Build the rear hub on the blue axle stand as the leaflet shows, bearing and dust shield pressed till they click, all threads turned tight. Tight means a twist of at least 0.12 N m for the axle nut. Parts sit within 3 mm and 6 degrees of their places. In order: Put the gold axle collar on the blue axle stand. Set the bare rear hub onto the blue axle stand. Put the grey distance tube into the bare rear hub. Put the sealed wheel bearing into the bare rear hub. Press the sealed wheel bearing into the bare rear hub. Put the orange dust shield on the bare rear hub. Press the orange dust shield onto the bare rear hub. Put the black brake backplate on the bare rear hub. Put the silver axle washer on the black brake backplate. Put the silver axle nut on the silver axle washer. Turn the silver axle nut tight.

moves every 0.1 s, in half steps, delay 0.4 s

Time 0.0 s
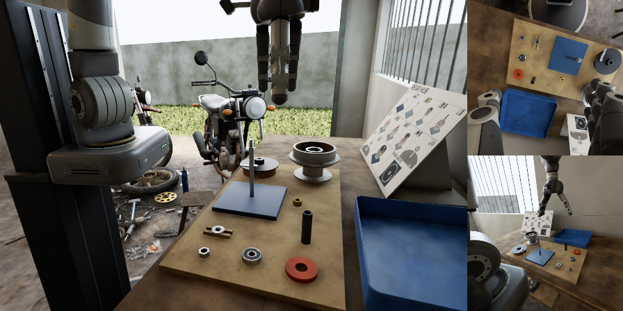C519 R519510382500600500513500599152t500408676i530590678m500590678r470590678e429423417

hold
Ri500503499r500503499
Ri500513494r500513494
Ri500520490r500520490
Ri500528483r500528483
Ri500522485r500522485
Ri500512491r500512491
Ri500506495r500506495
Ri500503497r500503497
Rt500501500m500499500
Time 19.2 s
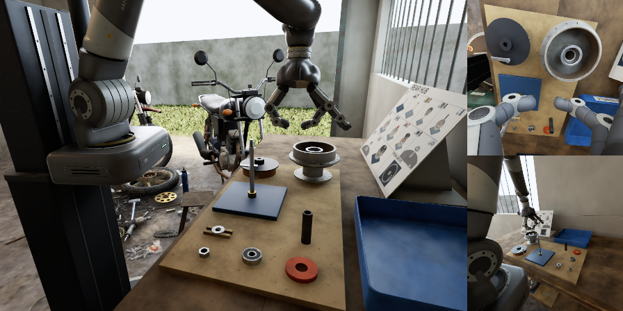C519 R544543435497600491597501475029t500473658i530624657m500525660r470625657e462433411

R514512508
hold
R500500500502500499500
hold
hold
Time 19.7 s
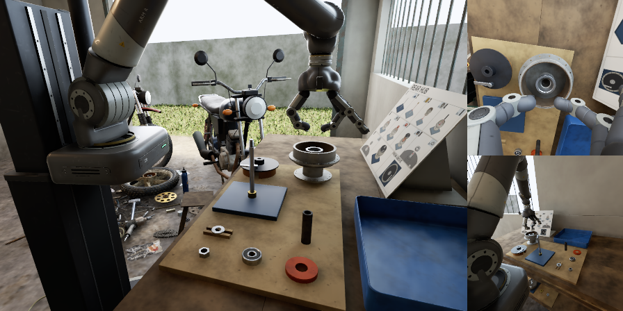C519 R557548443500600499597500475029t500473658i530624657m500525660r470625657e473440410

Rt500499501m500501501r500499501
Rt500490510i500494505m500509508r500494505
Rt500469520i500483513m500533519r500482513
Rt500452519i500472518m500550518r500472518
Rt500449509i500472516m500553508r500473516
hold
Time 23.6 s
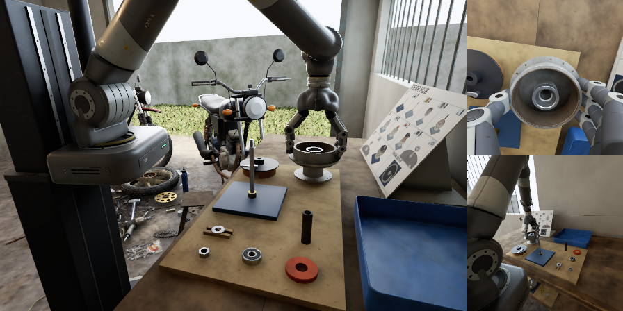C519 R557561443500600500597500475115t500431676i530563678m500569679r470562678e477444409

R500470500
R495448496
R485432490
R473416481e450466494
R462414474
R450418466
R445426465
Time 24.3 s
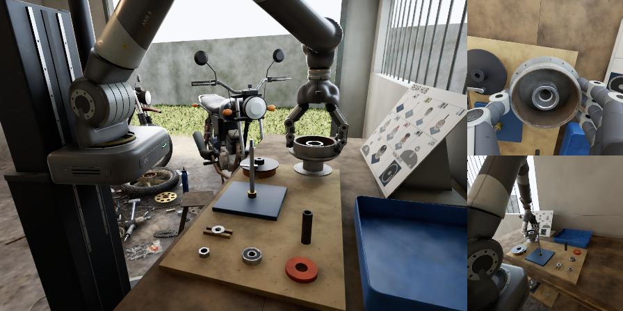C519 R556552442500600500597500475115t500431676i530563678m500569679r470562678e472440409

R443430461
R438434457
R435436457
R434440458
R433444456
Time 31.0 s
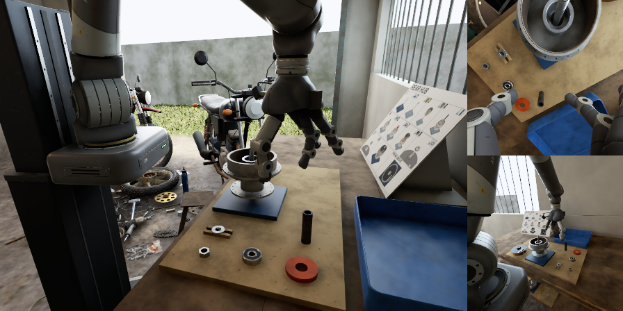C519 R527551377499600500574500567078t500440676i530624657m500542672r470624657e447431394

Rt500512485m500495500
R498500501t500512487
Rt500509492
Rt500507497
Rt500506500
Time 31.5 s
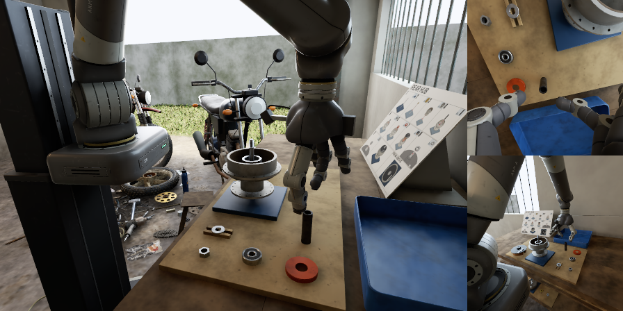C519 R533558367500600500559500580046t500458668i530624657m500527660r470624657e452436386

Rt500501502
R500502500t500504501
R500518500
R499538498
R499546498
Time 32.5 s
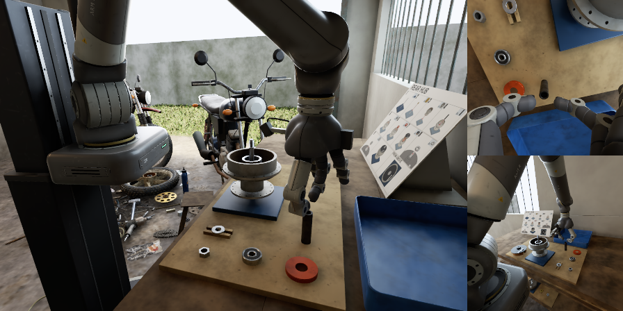C519 R533566366499600500560500580028t500473658i530624657m500524660r470624657e456439383

Rt500501500m500497500
Rt500504500m500495500
Rm500495500
Rt500504500m500495500
Rt500504500m500495500
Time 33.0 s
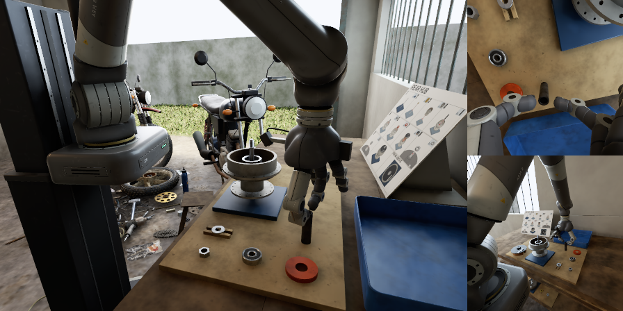C519 R533569366500600500560500580027t500473658i530624657m500524660r470624657e456439383

Rm500495500
Rt500504499m500495499
Rt500504499m500495500
Rt500500499m500499499
Rt500501498i500498502m500496497r500498502
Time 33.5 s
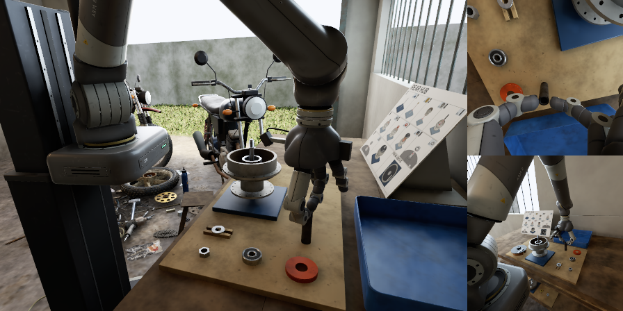C519 R533569366500600500560500580015t500478659i530624657m500516660r470624657e456439383

Rt500502498i500495504m500495497r500495504
R500500500t500503499i500494505r500494505
R500498500i500493506m500495499r500493506
R500496500t500504499i500493505m500494498r500493505
Rt500505498i500492506m500493497r500492506
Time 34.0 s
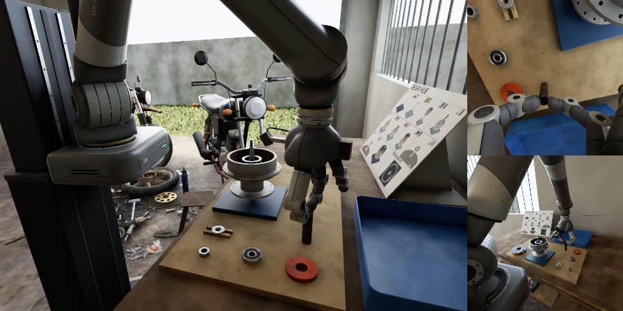C519 R533569366500600500560500580011t500480658i530622659m500514659r470622659e456439383

Rt500506497i500492505m500492496r500492505
Ri500492505m500491496r500492505
Rt500507496i500492505m500490495r500492505
R500490500i500492505r500492505
R500476500i500492505r500492504
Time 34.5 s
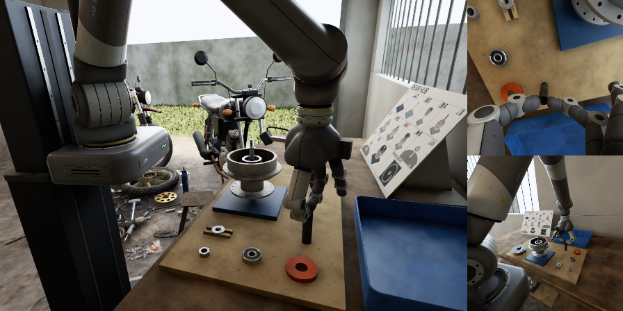C519 R533568366500600500560500580010t500480658i530611667m500513660r470611667e456439383

R498464501i500492504r500492504
R496458505
R489446520r500496502
R479430540i500498501
R469424558
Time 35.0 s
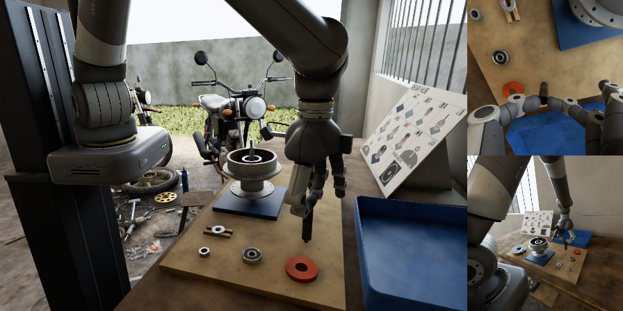C519 R532564366500600500560500580010t500480658i530599674m500513660r470599674e454437385

R463426568
R460430574
R458432575
R457434578502500503500
R458436580
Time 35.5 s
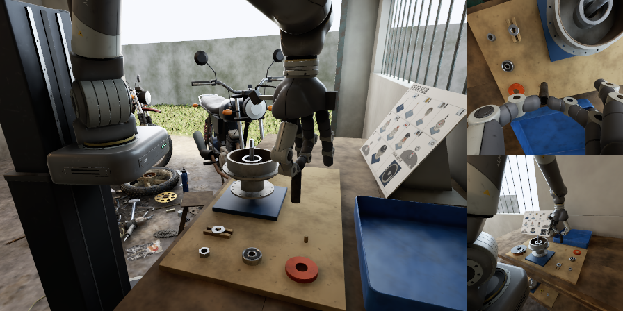C519 R526545378501600499560500580010t500480658i530595676m500513660r470596676e442428399

R458442580
R456448579
R464468565
R475494545
R490506522
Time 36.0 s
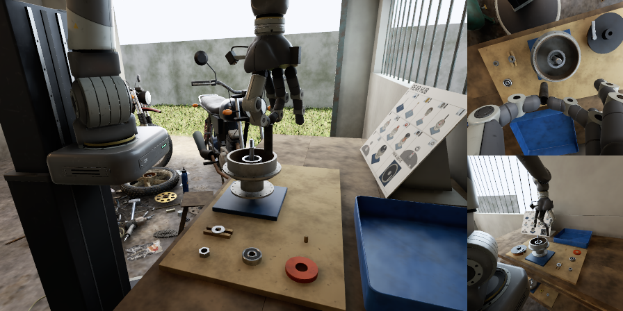C519 R514528400500600499560501580010t500480658i530595676m500513660r470596676e425422422

R497504506
R498502501501500502500
hold
hold
R500502500
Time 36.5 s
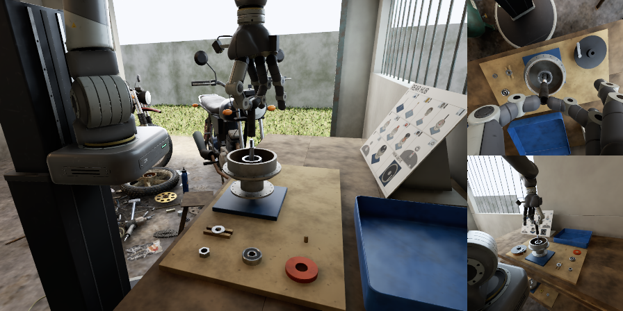C519 R509524411499600500560501580010t500480658i530595676m500513660r470596676e418422430

R502506499
R502510499
R500512500
R500514500
R500520500
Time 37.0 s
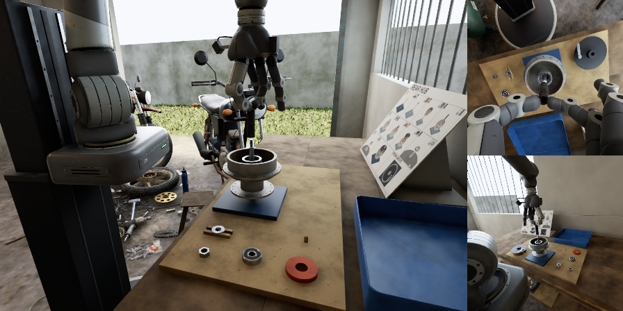C519 R509525411499600500560501580010t500480658i530595676m500513660r470596676e419422429

R499536498
R499554498
R500566500
R500572500
R500570500501500497500
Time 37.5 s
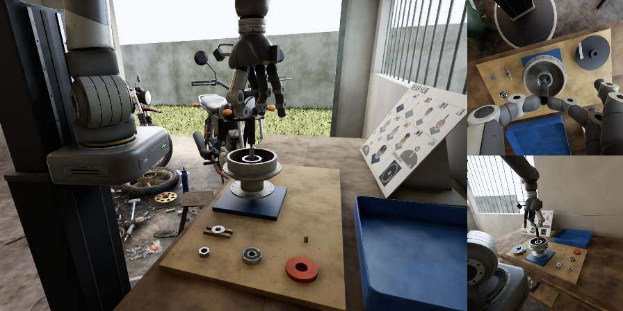C519 R509531411498600500560501580010t500480658i530595676m500513660r470596676e421422427

R500564500
R498548501
R500530500
R500514500
hold
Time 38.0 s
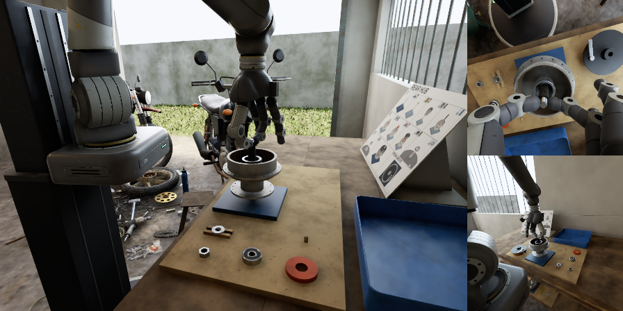C519 R509550411499600500560500580010t500480658i530595676m500513660r470596676e430423417

hold
hold
R500498500t500504498m500494497
R500496500t500500499m500499500
R500496500t500498500m500502500
R500494500t500497500m500503500
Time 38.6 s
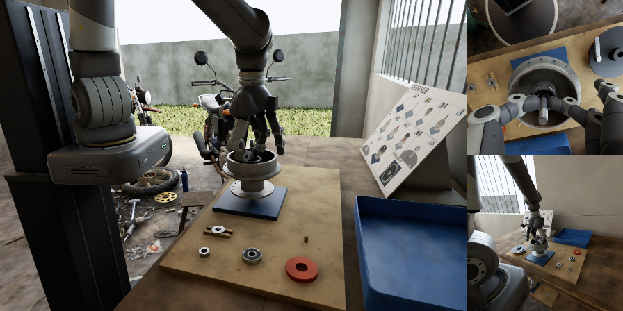C519 R509555411499600500560500580010t500480658i530595676m500513660r470596676e432423415

R500478500t500495500m500505500
R500460500t500492500i500508496m500510500r500508496
R500442500t500486501i500517491m500517500r500516491
R500436496t500489501i500522486r500517490
R498454476501504502500r500516489
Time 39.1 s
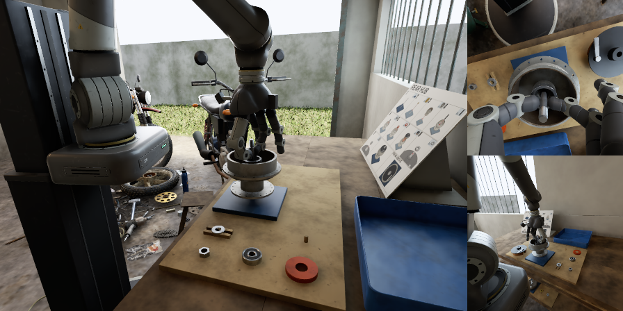C519 R509552411499600500560500580015t500477658i530595676m500516661r470596676e431423417

R496482454501506502500t500497500i500513490r500512491
R497510428500512500500t500499499i500508493r500509493
R495528412498520501500t500500499i500506495r500506496
R494540406498526501500r500504497
R494544406500528500500r500503498e529508442
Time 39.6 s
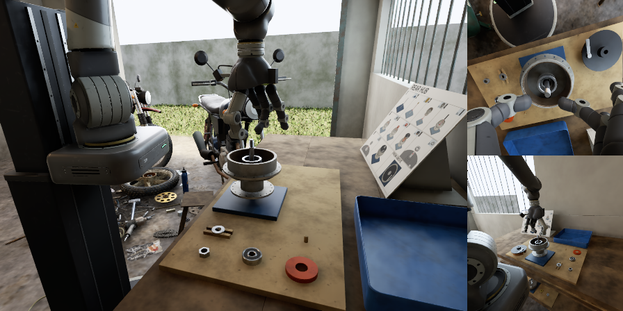C519 R508540405500600501561500579044t500465659i530619662m500532661r470617663e424422423

R493546409499530498500e526510437
R494546411497532499500
R495550415497530499500
R496556417499528498500
R495562424499524498500
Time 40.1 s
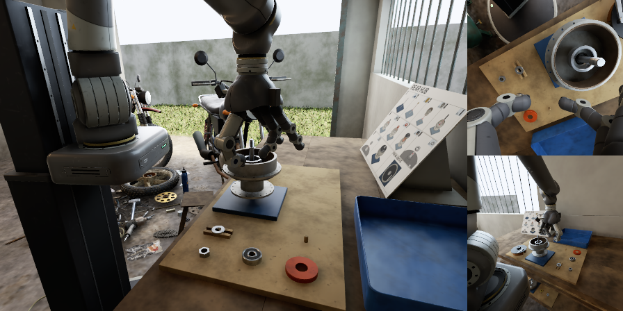C519 R507550380499600501579500561045t500465658i530625657m500533661r470625657e432424408

R497564435497518499500
R498556457497510499500
R500542479497506499500
R500522493
hold
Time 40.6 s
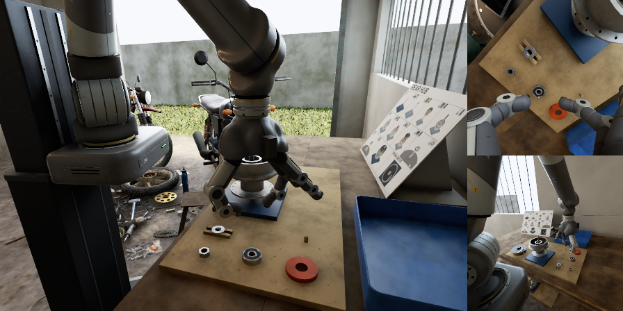C519 R505566358499600501592500540045t500465658i530625657m500533661r470625657e440430390

hold
hold
R499522498
R500544496
R500548496
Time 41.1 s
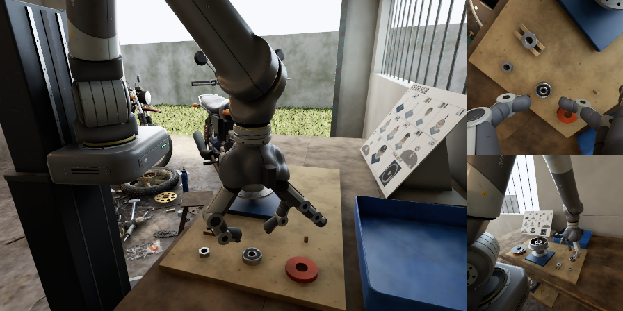C519 R505572355500600500593500538045t500465658i530625657m500533661r470625657e443433386

R499540498
R498522501
R500506500
hold
hold
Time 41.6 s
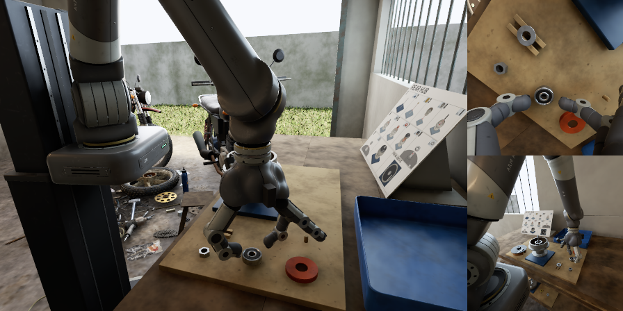C519 R505582355499600500593500538045t500465658i530625657m500533661r470625657e448437381

Rt500507500m500494499
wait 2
Rt500504500m500495500
Rm500495500
Rt500498500m500495500
Rt500499499m500498499
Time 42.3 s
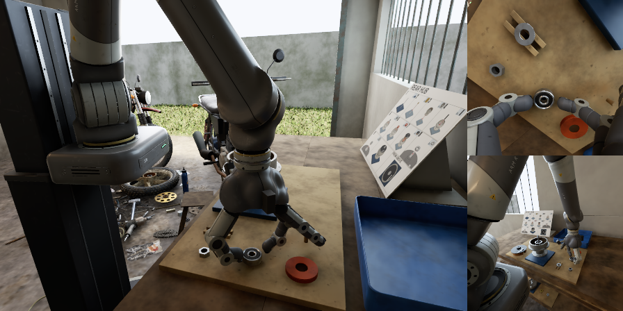C519 R505583355500600500593500538035t500470658i530625657m500528660r470625657e448437381

Rt500501499i500496504m500496498r500498502
Rt500503499i500494505r500496504
R500498500t500504499i500493506m500496499r500495504
Rr500495504
R500498500t500504499i500494504r500496503
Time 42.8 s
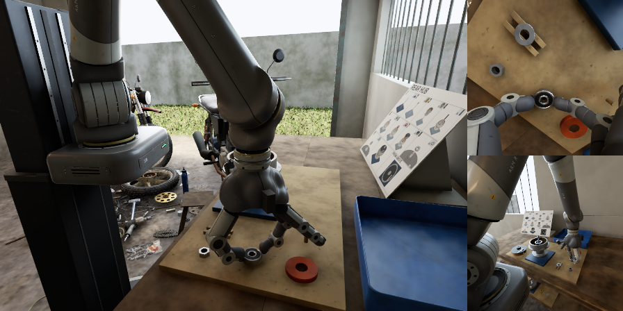C519 R505582355500600500593500538030t500471658i530624657m500524660r470624657e448437381

Rt500505498i500494504m500494498r500494505
Ri500494505m500493497r500493505
Rt500506498i500493505m500492497
R500496500m500491496r500496503
R500488500t500507497i500498501m500490496r500494504
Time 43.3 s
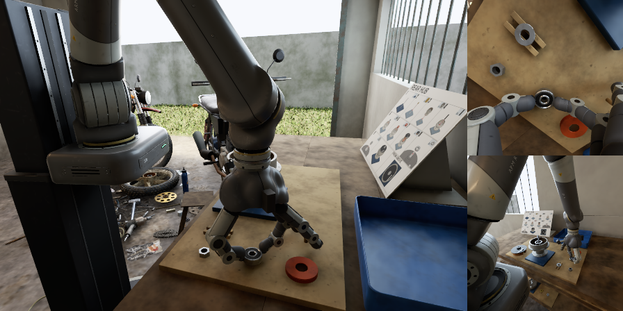C519 R505582355500600500593500538029t500472658i530614665m500524660r470617663e448437381

R499474503i500497501m500489496r500494504
R501462506t500508496i500496502m500488495
R502448520i500494504m500487494r500496502
R503432537i500492504r500496502
R503422556i500494503r500495503
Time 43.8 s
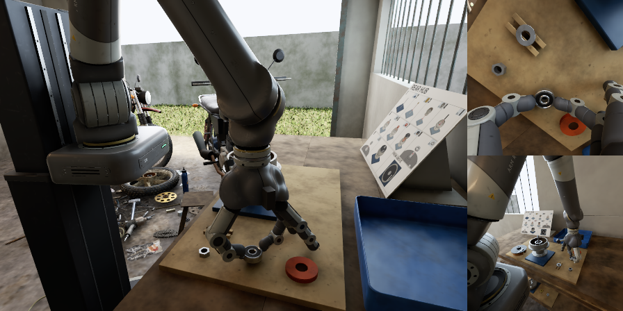C519 R505579355500600500593500538029t500472658i530607670m500524660r470608670e446435382

R504424570r500495503
R505428576i500496502r500495502
R505432580
R506436582
R505440585r500497501
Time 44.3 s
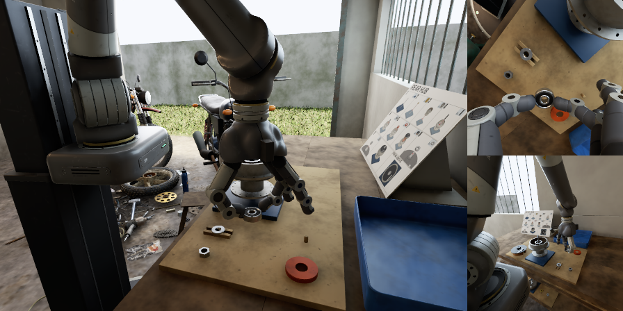C519 R506561367500600499593500538029t500472658i530598675m500524660r470601674e438427398

R506442587
R506444589
R506452589
R507464584
R507486568
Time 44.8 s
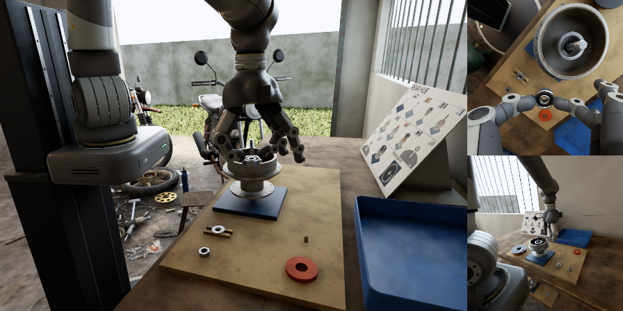C519 R507543390500600499593500538029t500472658i530595676m500524660r470596676e427422417

R504510542
R502518520
R501512506
hold
hold
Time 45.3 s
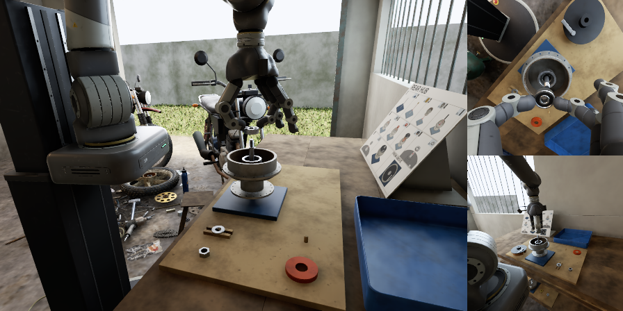C519 R508537409500600499593501538029t500472658i530595676m500524660r470595676e422422425

hold
R500504500
R498508501
R498512501
R500514500
R500518500
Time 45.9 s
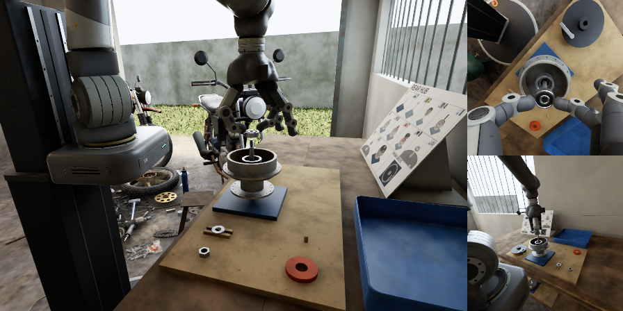C519 R509539410500600500593500538029t500472658i530595676m500524660r470595676e423422424

R499528498
R500548500
R498562501
R498552501
R498534501
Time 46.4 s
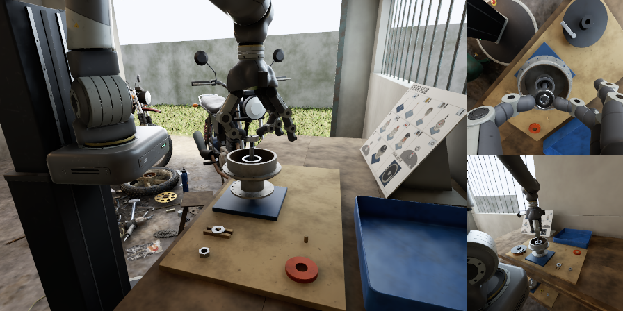C519 R509543410500600500593500538029t500472658i530595676m500523660r470595676e426422422

R498516501
hold
R500500500
hold
Rt500507497m500491496
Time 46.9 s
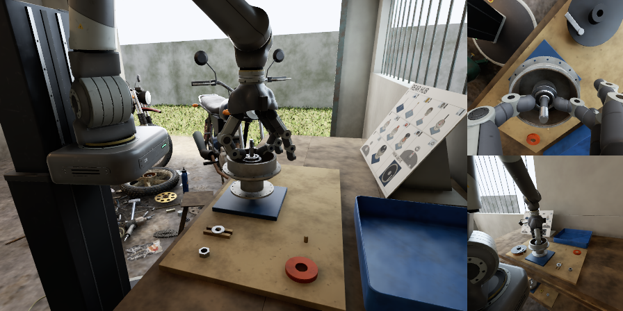C519 R508555410499600500593501538029t500472658i530595676m500523660r470595676e432423416

Rt500502499m500497499
Rt500499500m500501500
Rt500498500m500502500
Rt500496500m500504500
Rt500495500m500505500
Rt500495500
Rt500496500
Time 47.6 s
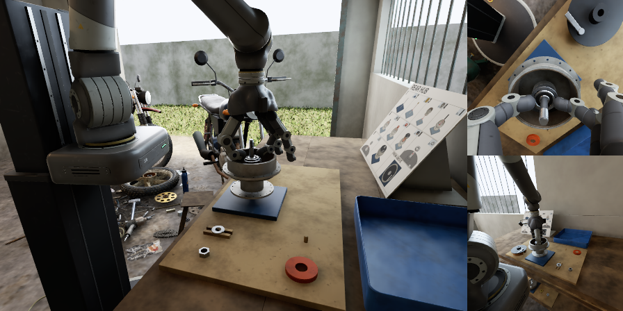C519 R508555410500600500593500538030t500471658i530595676m500524660r470595676e432423416

Rt500497500
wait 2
R500494500t500499501
R500488500
Rt500501501i500508496r500508496
Rt500503500i500517491r500516491
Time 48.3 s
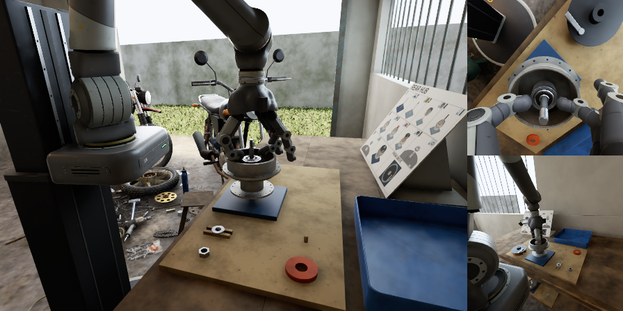C519 R508555410500600500593500538040t500466658i530595676m500529660r470595676e432423416

Ri500517490r500517490
Ri500515490r500516490
Rt500505500i500516488m500496500r500517488
Rt500512500m500490500r500512491
Rt500507497i500505496m500490496r500504497
